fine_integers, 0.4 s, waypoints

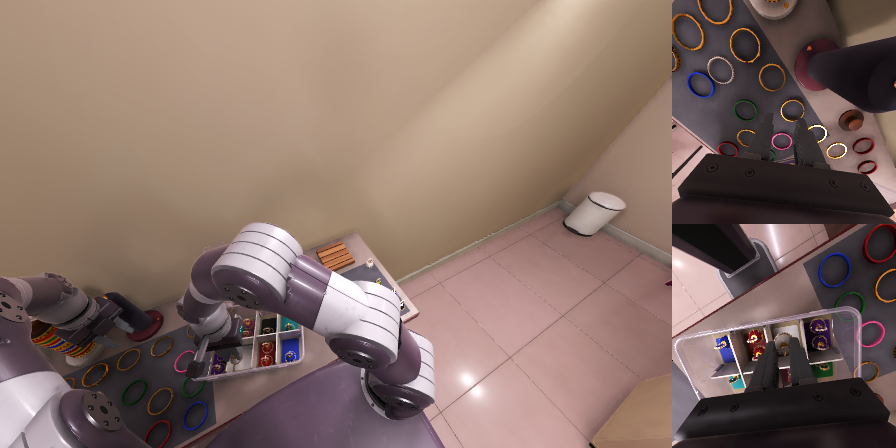R 301 125 961, -13 3 -99, 30 95 -1, 19. L 464 383 989, -1 0 -100, 71 -71 0, 30. Base. Camera 16 -34 1617, 64 -32 -70, -44 -90 0
30053,12549,96145,-4562,-29687,-187,1944,46434,38318,98923,29033,11990,-101,3045,0,0,0

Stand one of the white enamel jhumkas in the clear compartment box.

30047,12460,90684,-4655,-29681,-342,44,46455,38248,98889,29030,11989,-108,3044,1,-4,1
